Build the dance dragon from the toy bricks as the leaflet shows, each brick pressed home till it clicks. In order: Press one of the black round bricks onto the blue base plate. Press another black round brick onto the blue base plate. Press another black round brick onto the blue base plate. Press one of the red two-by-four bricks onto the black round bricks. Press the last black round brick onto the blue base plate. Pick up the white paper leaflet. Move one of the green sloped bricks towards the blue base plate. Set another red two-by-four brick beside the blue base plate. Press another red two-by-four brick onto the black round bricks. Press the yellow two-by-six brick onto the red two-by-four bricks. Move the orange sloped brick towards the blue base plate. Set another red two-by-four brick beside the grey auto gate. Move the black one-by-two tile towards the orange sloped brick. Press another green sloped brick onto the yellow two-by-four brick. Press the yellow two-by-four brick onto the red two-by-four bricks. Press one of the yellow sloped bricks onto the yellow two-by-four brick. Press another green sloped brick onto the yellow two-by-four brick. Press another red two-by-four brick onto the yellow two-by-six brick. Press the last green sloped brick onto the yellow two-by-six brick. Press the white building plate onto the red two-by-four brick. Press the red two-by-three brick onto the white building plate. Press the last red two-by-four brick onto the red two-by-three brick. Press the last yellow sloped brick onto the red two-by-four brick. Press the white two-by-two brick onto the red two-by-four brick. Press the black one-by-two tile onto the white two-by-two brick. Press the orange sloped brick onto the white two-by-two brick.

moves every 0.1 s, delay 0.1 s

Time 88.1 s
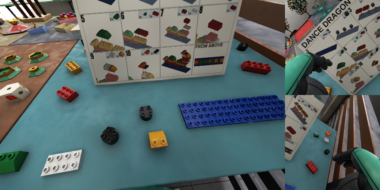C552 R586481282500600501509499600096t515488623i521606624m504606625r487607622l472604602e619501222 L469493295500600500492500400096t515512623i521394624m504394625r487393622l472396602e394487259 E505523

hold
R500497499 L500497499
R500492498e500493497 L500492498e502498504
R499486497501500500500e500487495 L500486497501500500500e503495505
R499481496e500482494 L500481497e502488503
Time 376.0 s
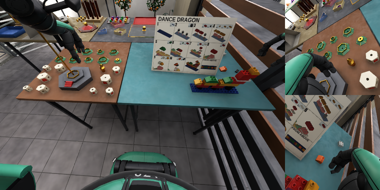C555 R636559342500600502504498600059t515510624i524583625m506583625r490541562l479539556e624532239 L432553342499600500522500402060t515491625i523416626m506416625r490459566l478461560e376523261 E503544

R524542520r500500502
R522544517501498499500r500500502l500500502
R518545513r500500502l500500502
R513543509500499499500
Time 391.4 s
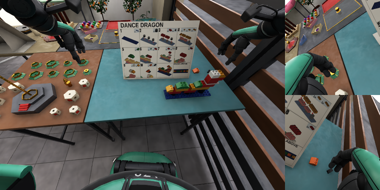C555 R592559349499600501521499598059t515510624i524583625m507584626r490541563l479539557e619538250 L432553342499600500522500402060t515491625i523416626m506416625r490459566l478461560e376523261 E503544

R528528539501522499500r500500502l500500502
R527529536501521499500r500499502
R525533536501521499500e481509527
R525537535500520499500r500499501
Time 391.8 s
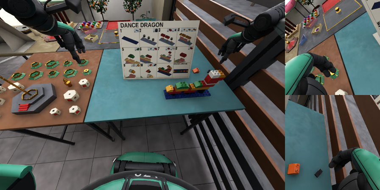C555 R603571365499600501549500587060t515509624i524583625m507584626r490541565l478539559e612543262 L432553342499600500522500402060t515491625i523416626m506416625r490459566l478461560e376523261 E503544

R522540531501517499500
R518542525501514499500
R511538516501509498500
R506529508501505499500
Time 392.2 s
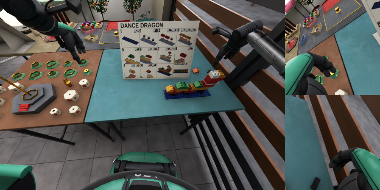C555 R611587375499600501566500575060t515509624i524583625m507584626r490540566l478539559e603547271 L432554342499600500522500402060t515491625i523416626m506416625r490459566l478461560e376523261 E503544

R502516502501502499500
R501506500
hold
hold
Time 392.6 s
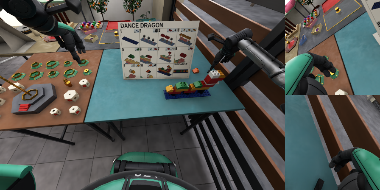C555 R612592376499600501567499574060t515509624i524583625m507584626r490540566l478539559e602549272 L432554342499600500522500402060t515491625i523416626m506416625r490459566l478461560e376523261 E503544

hold
Rt500498500i499504501m499495498
Rt500491501i496511501m498481489
Rt500484500i495517500m499463469
Rt500482498i494515498m501468460
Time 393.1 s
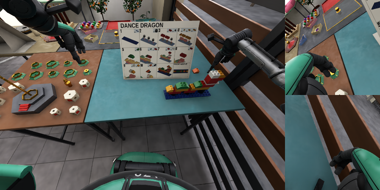C555 R612592376500600501567499574064t515500625i521596626m505561612r490540566l478539559e603549271 L432554342499600500522500402060t515491625i523416626m506416625r490459566l478461560e376523261 E503544

Ri495510498m501483464
Ri496504498
Rm500499492
Rt500499500m500499497
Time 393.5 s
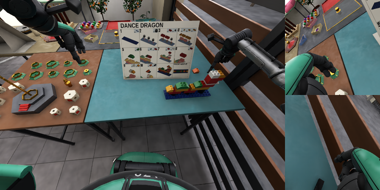C555 R612592376500600501567499574072t515488623i515605624m506544576r490540566l478539559e603549271 L432554342499600500522500402060t515491625i523416626m506416625r490459566l478461560e376523261 E503544

hold
Rt500502501i500498501
R500505499t500512502i500487502
R500513499t500511501i500482498
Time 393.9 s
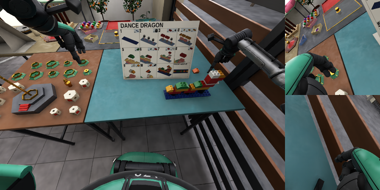C555 R612592376500600501567499574066t515492624i515601625m506543574r490540566l478539559e603549271 L432554342499600500522500402060t515491625i523416626m506416625r490459566l478461560e376523261 E503544

R501515500t500511500
Rt500508497i500490489
R500502500501500500500t500510492i501489485
Rt501513483i501490487
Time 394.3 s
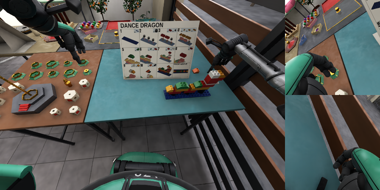C555 R612596376500600502567499574041t515506622i515580614m506543574r490540566l478539559e602550271 L432554342499600500522500402060t515491625i523416626m506416625r490459566l478461560e376523261 E503544

R500499499i501497493
Rt500504495i500501499
Rt499503500i501495499m500500498r500500499l501500499
R500504500t500502498i500499500m500501500r500501500l501500500
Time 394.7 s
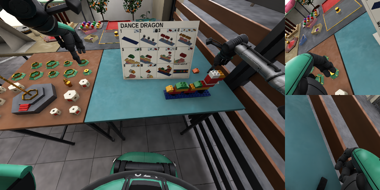C555 R612596376500600502567499574029t516516610i516576607m506543574r490540566l479539559e602550271 L432554342499600500522500402060t515491625i523416626m506416625r490459566l478461560e376523261 E503544

R499512500t500503498i500497499m500500499r500500499
R498517500499499499500t500499498i499502501m500500501r500500501
R499517500t500500499i500499500
R500515500500500500500i500502501
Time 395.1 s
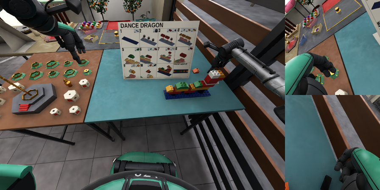C555 R611602376500600501566499575027t516517607i516575607m506543574r490540566l479539559e601552271 L432554342499600500522500402060t515491625i523416626m506416625r490459566l478461560e376523261 E503544

R500512499i500501500
R500508500
R501505500
R500503500
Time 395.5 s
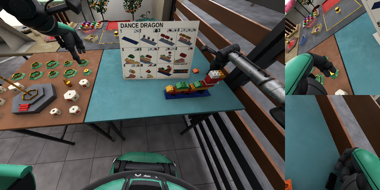C555 R612606376500600501567499575027t516518607i516576608m506543574r490540566l479539559e600554271 L432554342499600500522500402060t515491625i523416626m506416625r490459566l478461560e376523261 E503544

hold
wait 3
Rt500504500i500497500
R500500500t501505500i501495500
hold
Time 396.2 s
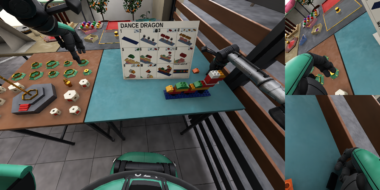C555 R611606376500600501567499575024t516520607i516574608m506543574r490540566l479539559e600554271 L432554342499600500522500402060t515491625i523416626m506416625r490459566l478461560e376523261 E503544

Ri501495500
Ri500495500
Ri500495500
Rt500503499i500495500
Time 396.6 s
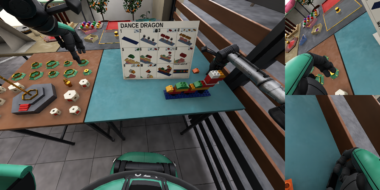C555 R611607376500600501567499575018t517523607i517568608m506543574r490540566l479539559e600554271 L432554342499600500522500402060t515491625i523416626m506416625r490459566l478461560e376523261 E503544

Rt500504499i500495500
Rt500501499i500498499
Rt500504499i501496498m500500498r500500498l500500499
Ri501495497m500500497r500500497l500500497
R500498499t500506498i501493497m500500497r500500497
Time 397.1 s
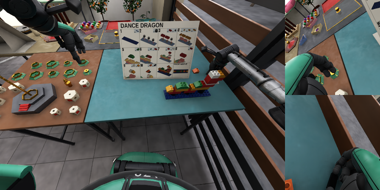C555 R611606376500600502567499575016t517524607i517566608m506543573r490540565l479539559e600554271 L432554342499600500522500402060t515491625i523416626m506416625r490459566l478461560e376523261 E503544

R501493499t500506498i501492497m500500497r500500497l500500498
R501481500t500507497m500500497r500500497l500500498e506491500
R500468500
R497455497500498500500t501508497i502490496m501500497r500500497l500501498
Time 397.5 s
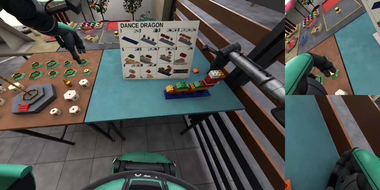C555 R612601376500600502567499575016t517525607i517567608m506543569r490540561l479540555e602551271 L432553342499600500522500402060t515491625i523416626m506416625r490459566l478461560e376523261 E503544

R494449492500496500500
R489449482500490500500t500509496i502489495m500500497r500501497l500501498
R483454473500485500500
R478460466499482500500t500510496m500501497r500501498l500501498
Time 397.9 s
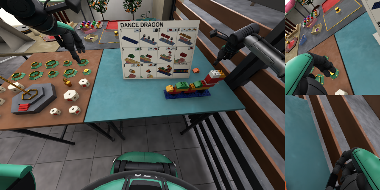C555 R608581371500600502559498581015t518525607i518566608m506543566r490541558l478541553e610545264 L432553342499600500522500402060t515491625i523416626m506416625r490459566l478461560e376523261 E503544

R476463464499480501500e523485471
R475466463499480501500e521483471
R475469462499479501500m500501499r499501499l500500499
R473471460499478501500
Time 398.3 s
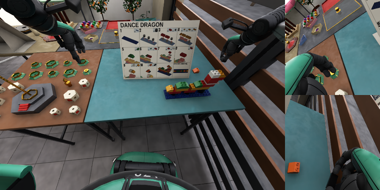C555 R598566356501600502535497594016t518525608i517566608m507544563r490541557l478542552e618539252 L432553342499600500522500402060t515491625i523416626m506416625r490459566l478461560e376523261 E503544

R473473459499477501500
R472481457499477500500r500501499
R473491460499478501500
R481506471499484501500
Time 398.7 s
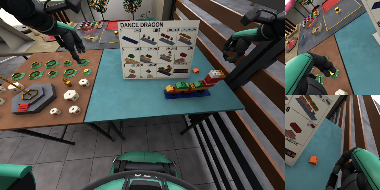C555 R586557339501600502504497600016t518525608i517566608m507545563r490542556l478542551e623533240 L432553342499600500522500402060t515491625i523416626m506416625r490459566l478461560e376523261 E503544

R490516484499491501500
R496514494
hold
hold
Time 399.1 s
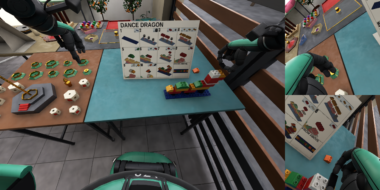C555 R582561333500600502492498600016t518525608i517566608m507545563r490543556l478542551e624532235 L432553342499600500522500402060t515491625i523416626m506416625r490459566l478461560e376523261 E503544

hold
R500502500500499500500
R500508499500498501500
R500514499500497501500
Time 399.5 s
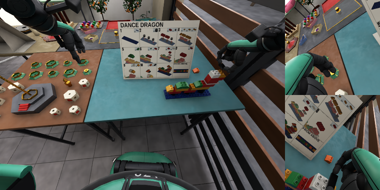C555 R582563333500600502491498600016t518525608i517566608m507545563r490543556l478542551e624532235 L432553342499600500522500402060t515491625i523416626m506416625r490459566l478461560e376523261 E503544

R500514499500497500500
R500512500
R500508500500500500500
R500506500
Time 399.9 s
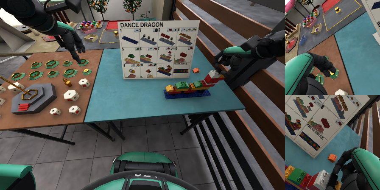C555 R582568333500600501488499599016t518525608i517566608m507545563r490543556l478542551e625532234 L432553342499600500522500402060t515491625i523416626m506416625r490459566l478461560e376523261 E503544

R500505500
R500505499
R500506499
hold
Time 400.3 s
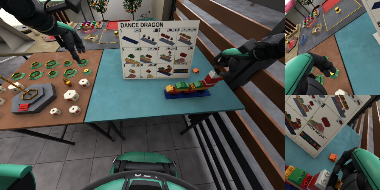C555 R582569333500600502489498599016t518525607i517567608m507545563r490543556l478542551e625532233 L432553342499600500522500402060t515491625i523416626m506416625r490459566l478461560e376523262 E503544

R500504499
R500504499
R500505499
hold
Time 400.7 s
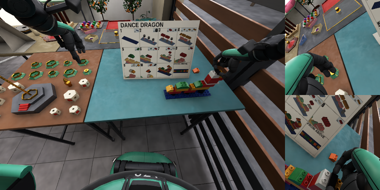C555 R582569333500600502489498599016t518525607i517567608m507545563r490543556l478542551e625532233 L432553342499600500522500402060t515491625i523416626m506416625r490459566l478461560e376523262 E503544

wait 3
R500503499t499506498i501492497
R500502500t500502499i501497499
Rt500499500i500501500
R500499500t500498500
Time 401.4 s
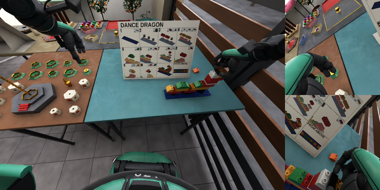C555 R582569333500600502489498599016t518525607i517567608m507545563r490543556l478542551e625532233 L432553342499600500522500402060t515491625i523416626m506416625r490459566l478461560e376523262 E503544

R499488500t500497500i500502500
R500476503t499497500i499503500
R502474519t499494500i499507500m500499503r500499502l500499502
R505480537t498491502i498510501m500499506r500499503l500499503
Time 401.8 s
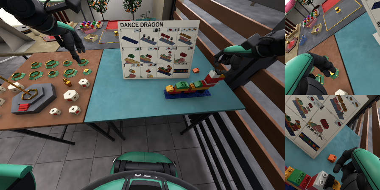C555 R583563334500600502489498599021t517522607i517570608m507545563r490542556l478542551e624533237 L432553342499600500522500402060t515491625i523416626m506416625r490459566l478461560e376523261 E503544

R506488550500501500500t499494501i499508501r500498507l501497504
R507495555t499497501m500500506l501499505
R506503556m500500505r500500504
R506510554500501499500m500499505r500501503l501500503e473506544
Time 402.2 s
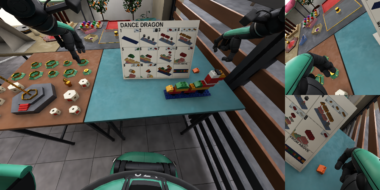C555 R585559354499600501489499599032t516514608i516579609m507544570r490540563l478539556e615541258 L432553342499600500522500402060t515491625i523416626m506416625r490459566l478461560e376523261 E503544

R506523548r500500502l500500502e476505533
R506536540r500500502l500500502
R505547528502501499500
R503551517r500500501
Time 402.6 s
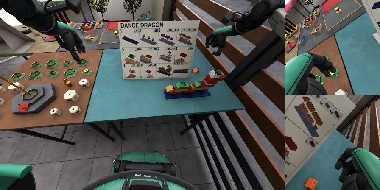C555 R588573374499600500490500600032t516514608i516579609m507543574r490541566l478539559e606544269 L432554342499600500522500402060t515491625i523416626m506416625r490459566l478461560e376523261 E503544

R502544508
R501533503
R500518501
hold
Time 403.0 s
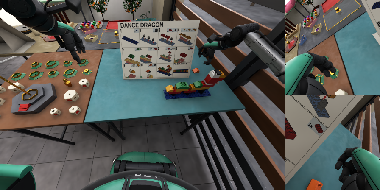C555 R589586377500600501491499600032t516514608i516579609m507543574r490541566l478539559e604549270 L432553342499600500522500402060t515491625i523416626m506416625r490459566l478461560e376523261 E503544

hold
hold
hold
Rt501499503i500503505m499500504
Rt501492511i502512513m499502520
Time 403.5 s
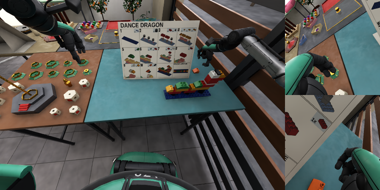C555 R589587377500600502491498600033t516514609i516580610m506543575r490541566l478539559e604549269 L432553342499600500522500402060t515491625i523416626m506416625r490459566l478461560e376523261 E503544

Rt501483515i504521515m498529544
Rt499478511i505521508m500555544
Rt499484504i506509503m501552527
Rt499491499i505503500m502534506
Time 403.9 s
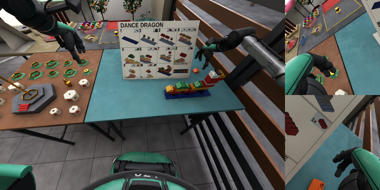C555 R589587377500600502491498600091t516492624i521604624m505591626r490541566l478539559e604549269 L432553342499600500522500402060t515491625i523416626m506416625r490459566l478461560e376523261 E503544

Rt499496499i503501500m501516500
hold
hold
R501510499t500505502i500497501m500500499
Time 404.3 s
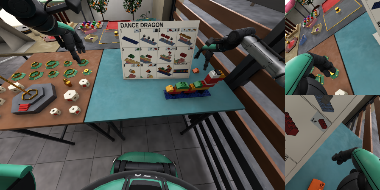C555 R589587377500600502491498600096t515488623i524605624m506606626r490541566l478539559e604549269 L432553342499600500522500402060t515491625i523416626m506416625r490459566l478461560e376523261 E503544

R502518499500501500500t500511502i500491501m500493500
R502515499t500512501i500487501m500488500
R501506500t500511500i500489500m500488500
Ri500490500m500489500
